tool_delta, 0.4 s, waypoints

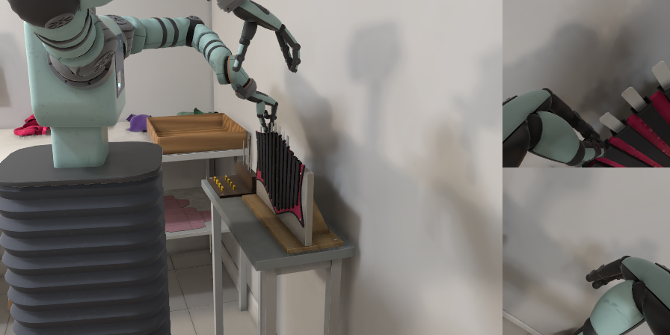R 24 98 928, 0 100 0, 99 0 14, 81, tips 13 -10 103, 18 89 104, 3 90 105. L 50 329 1465, 10 100 -1, -92 9 -39, 0, tips 13 -29 106, 15 -44 106, 6 -37 56. Base. Camera 581, 0 29 96, 100 0 0

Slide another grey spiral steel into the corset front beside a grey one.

Rt500500500 L500500500500500500510t500506499i498488500m500500505 B500500500
